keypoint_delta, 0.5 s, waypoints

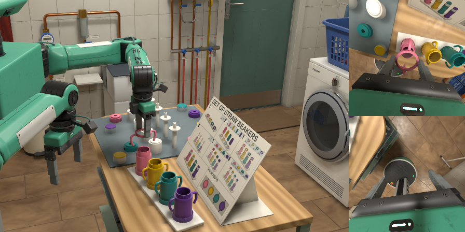R -277 604 987, 0 100 0, -30 0 -95, 110. L -101 688 1391, 0 100 0, 48 0 -88, 59. Base. Camera 873, 1 41 91, 100 -2 0

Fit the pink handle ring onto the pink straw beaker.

R500500501 L499508497497499507508500491 B500500500
